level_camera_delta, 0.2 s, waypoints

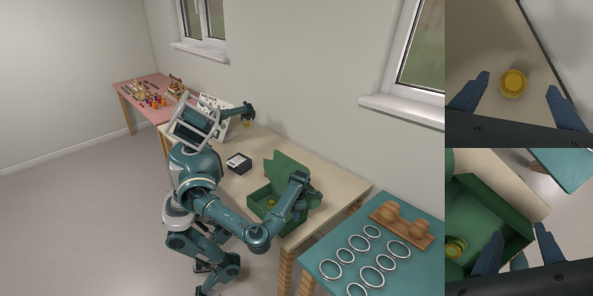R 248 892 775, -4 100 0, 0 0 -100, 44. L 126 950 1848, -2 75 66, 100 2 1, 80. Base. Camera 1829, -5 55 83, 100 8 0

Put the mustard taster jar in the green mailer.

R500499500 L499501517502496499500 B500500500
